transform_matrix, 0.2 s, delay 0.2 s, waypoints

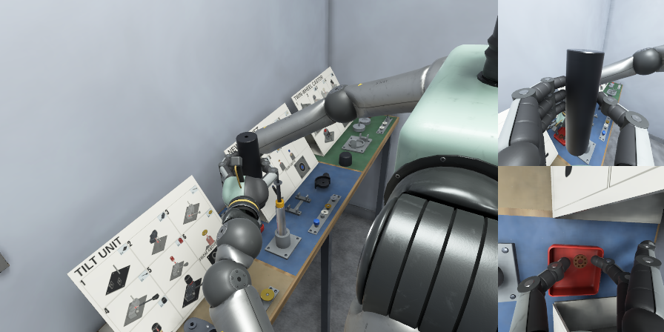R 649 -157 27, 13 21 -97, 98 13 16, 32, tips 0 -26 145, 23 91 139, 0 23 147, -23 94 137. L 476 -30 418, 51 -86 0, -86 -51 0, 42, tips 0 31 144, 23 -28 146, 0 -29 146, -23 -29 146. Base. Camera 71 464 828, 53 -65 -54, -81 -57 -12
right matrix: -0.158 0.979 0.131 0.649 0.969 0.128 0.213 -0.157 0.192 0.160 -0.968 0.027; gripper: 0.032; thumb: 0.000 -0.026 0.145; index: 0.023 0.091 0.139; middle: 0.000 0.023 0.147; ring: -0.023 0.094 0.137
left matrix: -0.006 -0.859 0.513 0.476 0.000 -0.513 -0.859 -0.030 1.000 -0.005 0.003 0.418; gripper: 0.042; thumb: 0.000 0.031 0.144; index: 0.023 -0.028 0.146; middle: 0.000 -0.029 0.146; ring: -0.023 -0.029 0.146
base: 0.000 0.000 0.000

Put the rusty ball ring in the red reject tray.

right matrix: -0.156 0.980 0.127 0.647 0.969 0.127 0.214 -0.159 0.193 0.156 -0.969 0.033; gripper: 0.033; thumb: 0.000 -0.026 0.146; index: 0.023 0.096 0.135; middle: 0.000 0.024 0.147; ring: -0.023 0.093 0.136
left matrix: -0.006 -0.859 0.513 0.476 0.000 -0.513 -0.859 -0.030 1.000 -0.005 0.003 0.419; gripper: 0.028; thumb: 0.000 -0.009 0.127; index: 0.023 -0.003 0.136; middle: 0.000 -0.004 0.138; ring: -0.023 -0.003 0.137
